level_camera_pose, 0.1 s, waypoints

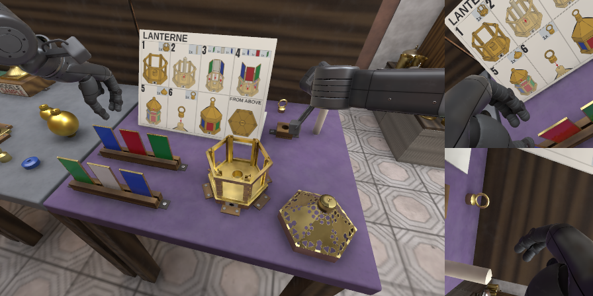R 273 302 508, 70 58 41, -45 -9 89, 63, tips 15 10 125, 24 91 126, 6 87 126, -10 41 66, -21 39 59. L -271 273 413, 0 100 0, -24 0 -97, 19, tips 15 -29 125, 24 -64 126, 6 -64 125, -10 -40 66, -21 -39 60. Base. Head 6 32. Camera 450, -2 70 71, 100 2 0
R568576377570558541455491589063t500500500i500500500m500500500r500500500l500500500 L432568353500600500476500403019t500500500i500500500m500500500r500500500l500500500 B500500500 E500500

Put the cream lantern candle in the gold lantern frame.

R569575377564569534463489592044t500508500i500489500m500488500r500500499l501500500 Lm500500501
